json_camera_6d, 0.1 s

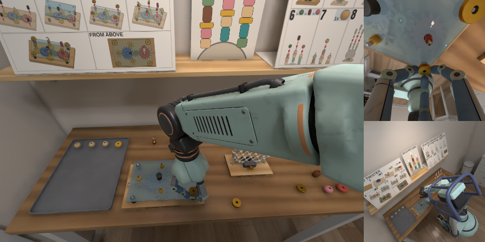R 38 207 448, 16 86 48, 99 -16 -5, 20, tips 0 -22 146, 19 12 147, -9 6 142. Base. Head -3 42. Camera 518, 0 -74 -67
{"arm": {"position": [0.038, 0.207, 0.448], "rotation": [-0.030, -0.481, 0.876, 0.986, -0.158, -0.053], "gripper": 0.020, "thumb": [0.000, -0.022, 0.146], "index": [0.019, 0.012, 0.147], "middle": [-0.009, 0.006, 0.142]}, "base": [0.000, 0.000, 0.000], "head": [-0.051, 0.733]}

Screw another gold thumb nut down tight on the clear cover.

{"arm": {"position": [0.038, 0.208, 0.449], "rotation": [-0.032, -0.480, 0.876, 0.986, -0.159, -0.052], "gripper": 0.030, "thumb": [0.000, -0.028, 0.146], "index": [0.024, 0.013, 0.147], "middle": [-0.014, 0.009, 0.142]}, "base": [0.000, 0.000, 0.000], "head": [-0.051, 0.733]}
